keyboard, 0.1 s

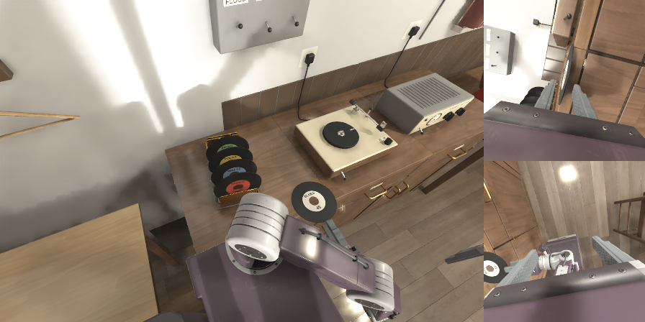R 529 561 55, 0 100 0, 41 0 -91, 110. L 309 775 266, -33 1 94, 1 100 -1, 34. Camera 779, 0 81 58, 100 0 0

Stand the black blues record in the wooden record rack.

L> a4 w11
